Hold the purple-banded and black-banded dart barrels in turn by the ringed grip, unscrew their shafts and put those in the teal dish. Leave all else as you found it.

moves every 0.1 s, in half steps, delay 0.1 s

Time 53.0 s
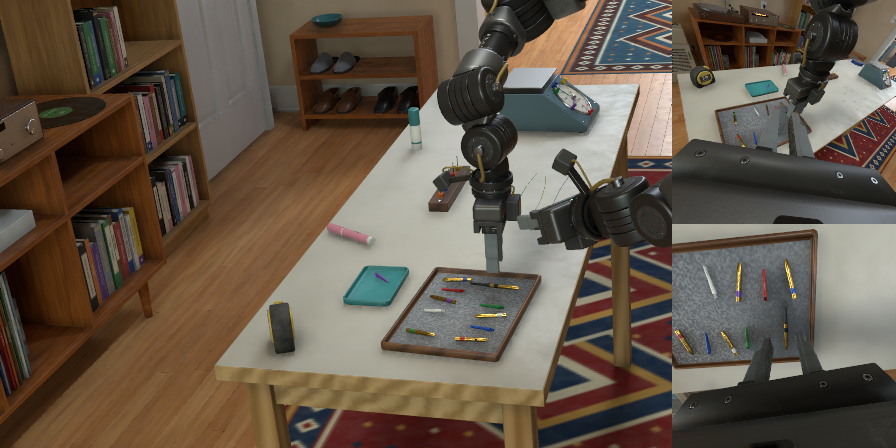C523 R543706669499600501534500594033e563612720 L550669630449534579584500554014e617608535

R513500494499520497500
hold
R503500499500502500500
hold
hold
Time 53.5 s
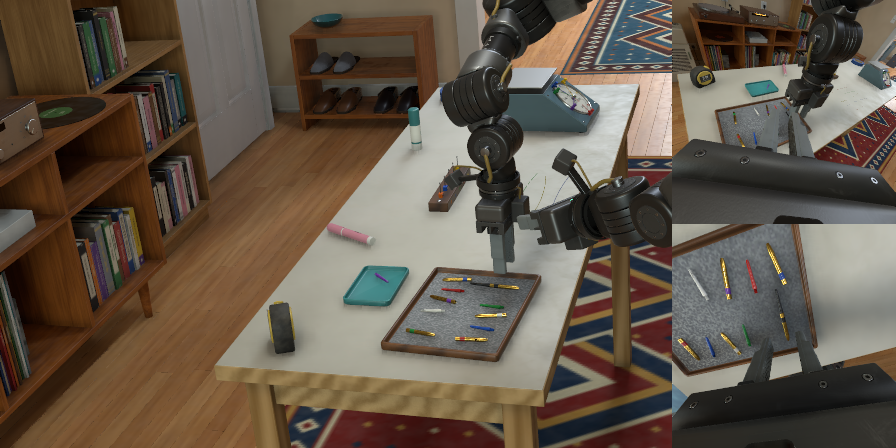C523 R545707668500600500542500591033e564613720 L550669630449534579584500554014e617608535

R499516504500500500486
R495530507
R495538509
R495536507
R495528502
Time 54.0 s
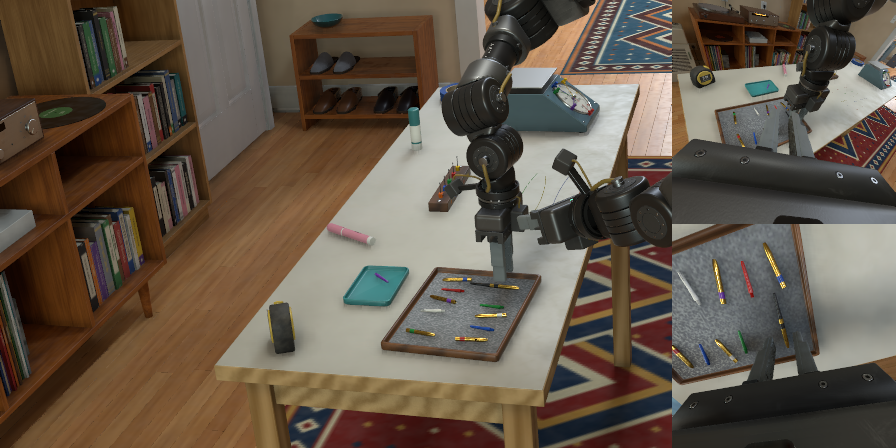C523 R544714669501600500542500591019e565616719 L550669630449534579584500554014e617608535

R497520501
R500512500
hold
hold
R500500500500500500482
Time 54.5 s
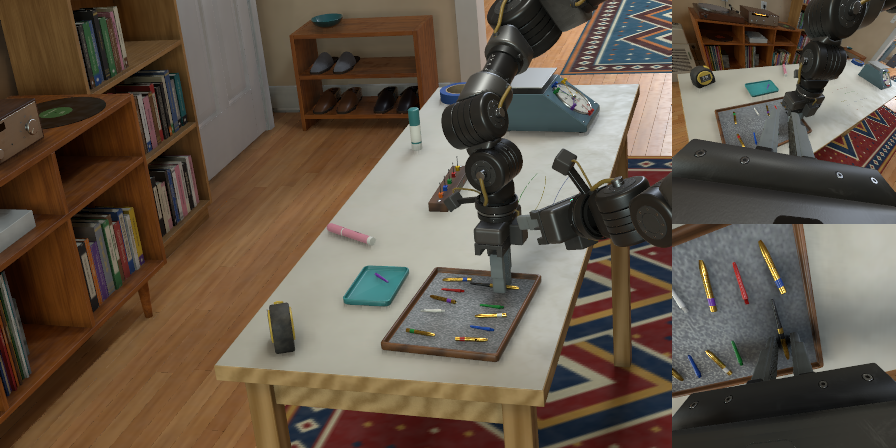C523 R544717669500600500542500591019e565618718 L550669630449534579584500554014e617608535

hold
hold
hold
hold
hold
R500480500
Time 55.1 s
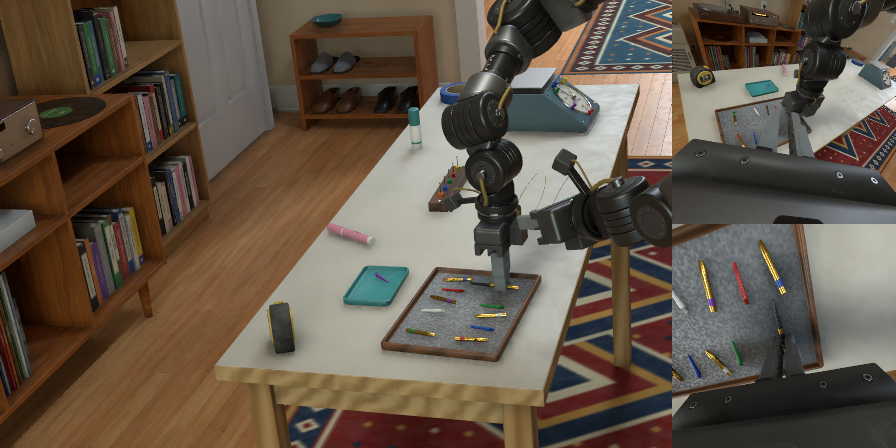C523 R544717669500600500542500591006e565618718 L550669630449534579584500554014e617608535

R500460500
R499444497497490501500
R498442493496476501500
R496454492495468502500
R496474492495464502500
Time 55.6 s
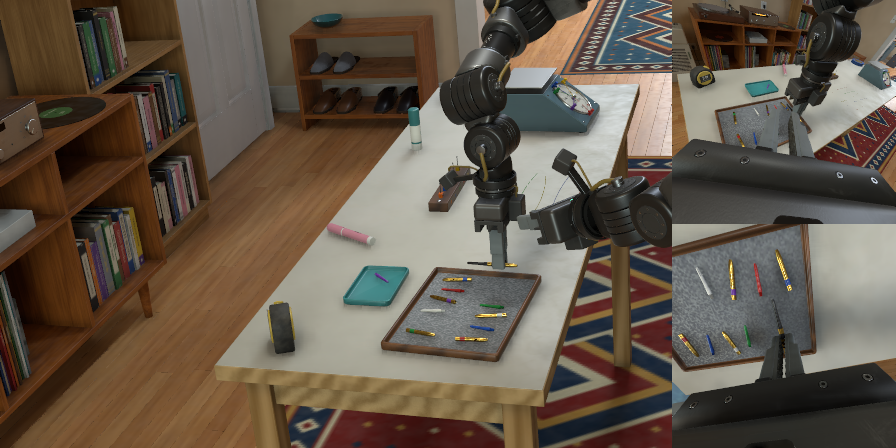C523 R543704668499600497529503596006e564611722 L550669630449534579584500554014e617608535

R497486490493464502500
R497488490493464502500
R497486490494464504500
R497486490493464506500
R497486490493462506500
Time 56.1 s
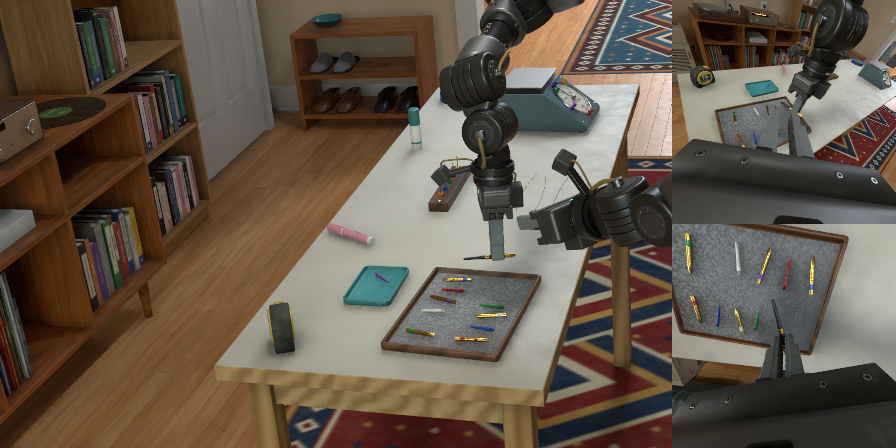C523 R542700666497599490491509599006e564608724 L550669630449534579584500554014e617608535

R497486490493462506500
R497486490493464506500e499484508
R497486490493464506500
R495486490493464506500
R497486490495464507500
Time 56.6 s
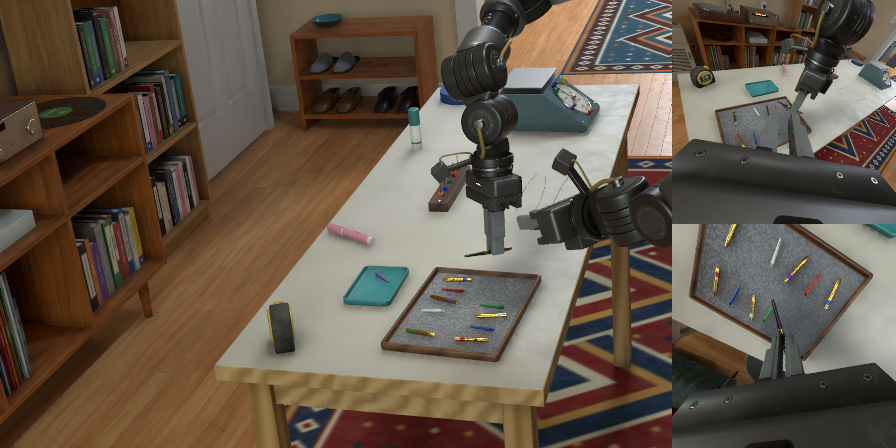C523 R541697663496599483457513589006e564605727 L550669630449534579584500554014e617608535

R497486490495464509500
R497486490495464509500
R495486490495464509500
R495486492495464509500
R496486492494464511500
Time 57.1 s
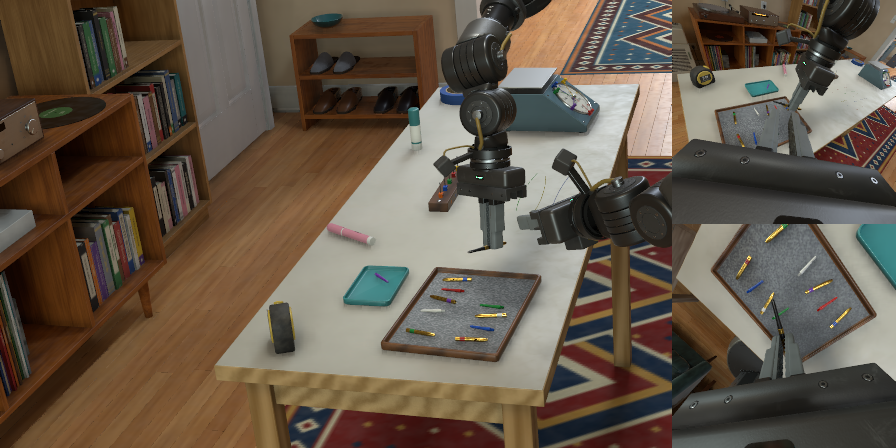C523 R540693661495597477429512569006e565603729 L550669630449534579584500554014e617608535

R497486490496466511500
R497486490496466511500
R497486490496464511500
R497486490496464511500
R497486490496466511500
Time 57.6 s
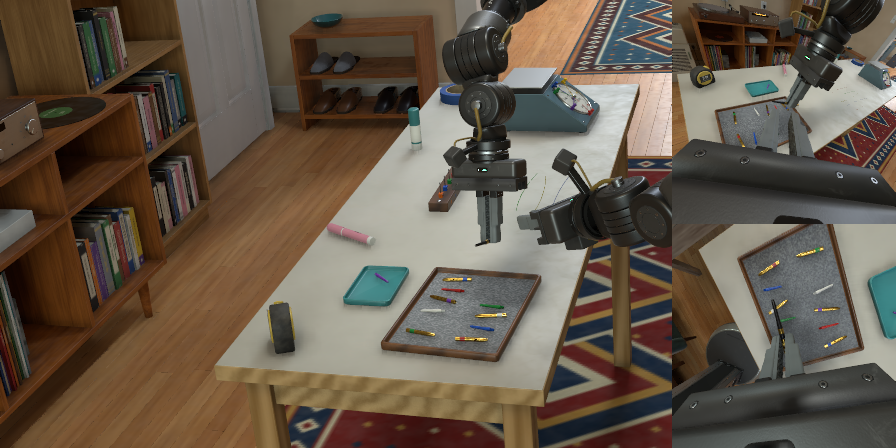C523 R539690658493596472411506544006e565601731 L550669630449534579584500554014e617608535

R497486490495466513500
R497486490495464513500
R497486490497464514500
R495486490497466514500 L501500498496502505500
R495486490496466516500 L501500498482510525500e504506495
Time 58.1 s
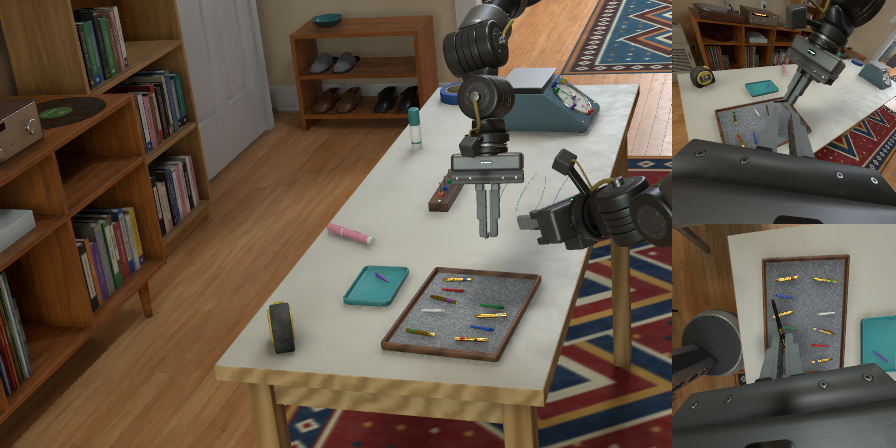C523 R538686656491594466401496513006e566599733 L550669630449534579584501553014e617608535

R496486492496466516500 L500500500469522550500
R496486492496466516500 L502500501455530571500e500500500
R497484490496466516500 L500498500448534583500e501498498
R497486490496466516500 L502500501451534576500
R497486490496468516500 L499500502460528564500
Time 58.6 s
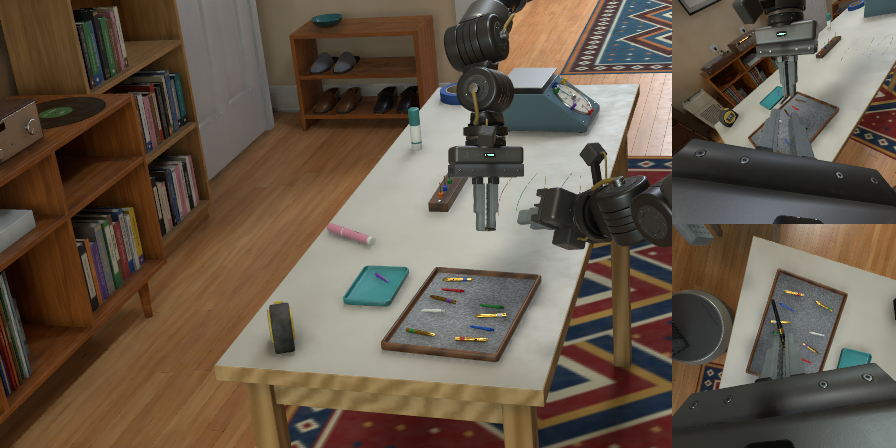C523 R537682653489591459404481481006e567598735 L550669630449534579572567518014e617607536

R496486492496470516500 L493506514477516539500
R496486492496472516500 L484510526
R498490493498476512500 L480514531
R498492495499482508500 L481514529
L489508517
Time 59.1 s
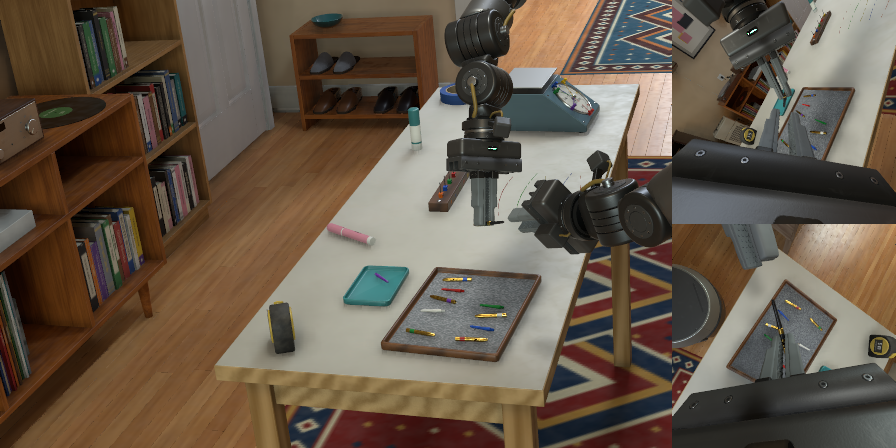C523 R536679651489588455414469460006e568597736 L546672636449534579561579505014e615609544

R499498497499498502500
hold
hold
hold
L499500502
L495502507498500499500
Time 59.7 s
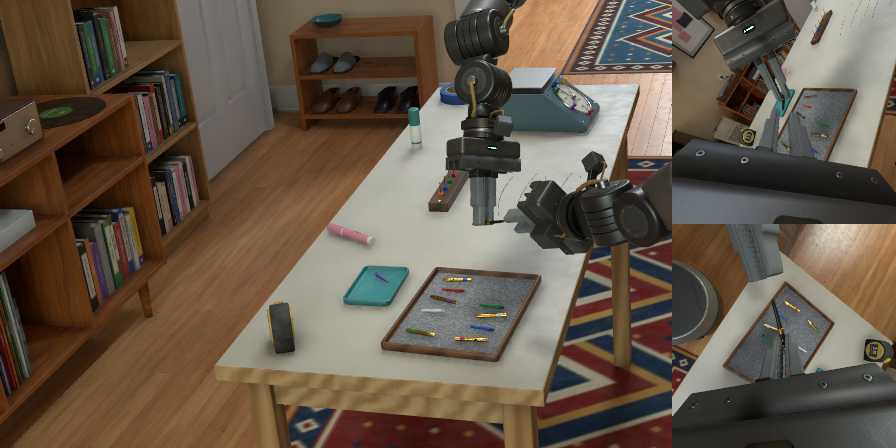C523 R536679651489588454414468459006e568597736 L546672636449534579561579506014e615609545

L491504514
L487506519498500499500
L485508522
L488508521
L489508519
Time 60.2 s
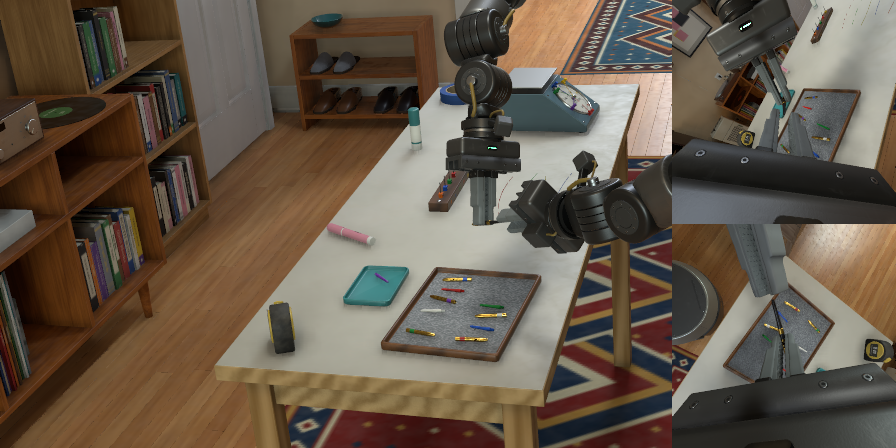C523 R536679651489588454414468460006e568597736 L542674641449535579561579504014e614611552

L491506512
L496502505
hold
hold
L500500500500500500486
hold
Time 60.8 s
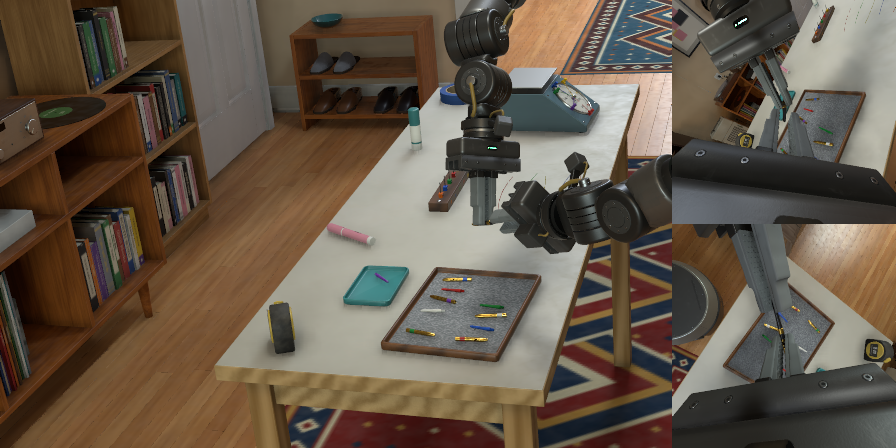C523 R536679651489588454414468460006e568597736 L541675643449535579561579505014e614613554

L502500501
hold
L501498498511494483500
R500500500502500501500 L501500498530480453500
L500500500545468429500
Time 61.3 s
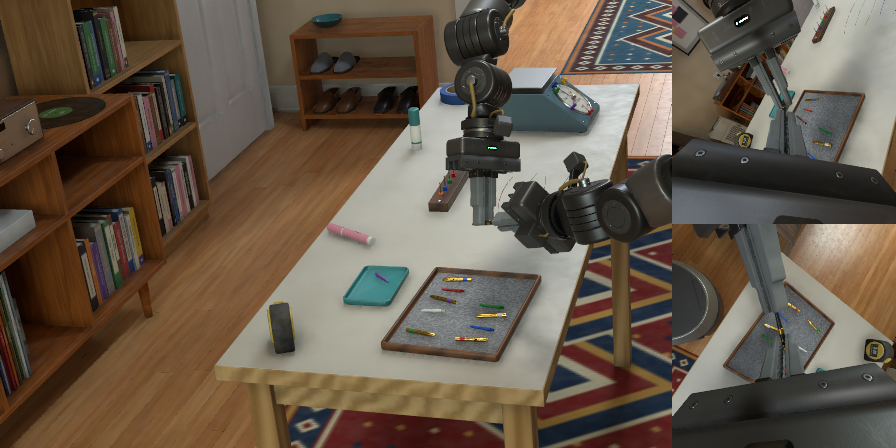C523 R536679651489588455414468459006e568597736 L541675643450535579572567516003e615614553

L501500498551462419500
L501498498554462416500
L501498498555462414500
R502500501 L500498500556460412500
L500498500555460414500
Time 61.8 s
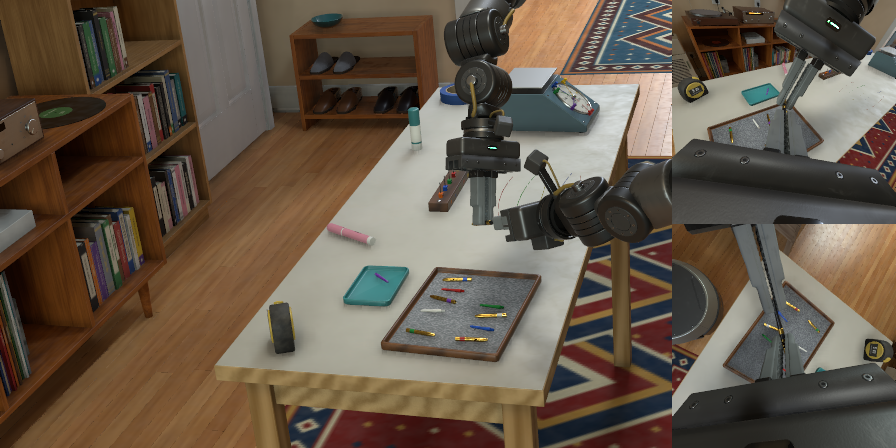C523 R536679651488588455414468459006e568597736 L541675643450536579582490556003e620623551

L501500498557460414500
L499500497557460414500
L499500497555460414500
L499498497553460413500
R502500501 L499500497554458411500
